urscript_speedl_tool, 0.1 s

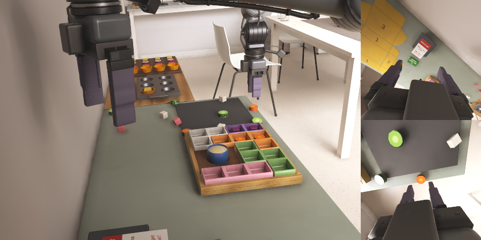R 231 446 1196, 0 100 0, -11 0 99, 40. L -113 180 463, -3 100 -6, -57 3 82, 94. Base. Camera 517, -3 41 91, 100 7 0

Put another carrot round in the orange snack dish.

speedl(in_tool([-0.001, 0.000, 0.031, 0.00, 0.00, 0.00]), a=5) # right
rq_move(146) # right
speedl(in_tool([0.000, 0.000, 0.000, 0.00, 0.00, 0.00]), a=5) # left
rq_move(0) # left
set_base([0.000, 0.000, 0.00])
